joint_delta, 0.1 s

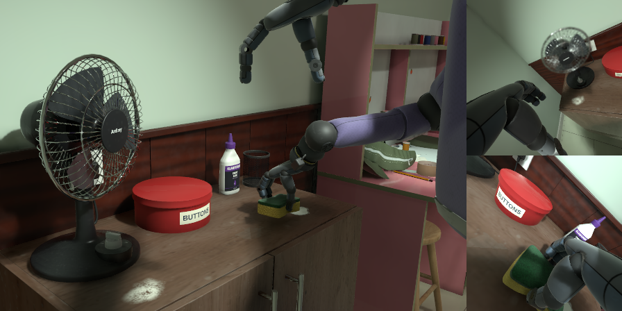R joints -4 45 -10 100 8 -66 67, 402 -478 849, 0 0 -100, 71 -70 0, 44, tips 17 7 105, 26 66 107, 7 66 107. L joints 95 0 -83 91 -124 96 -93, 470 -80 1184, 0 0 -100, -100 0 0, 83, tips 17 11 104, 26 -92 107, 7 -92 107. Torso joints 454. Camera 573 556 1225, -6 -97 -24, -100 5 2

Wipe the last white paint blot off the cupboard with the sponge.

R466524526516520510500485t500507500i500496499m500497500 L500501500500500500500500
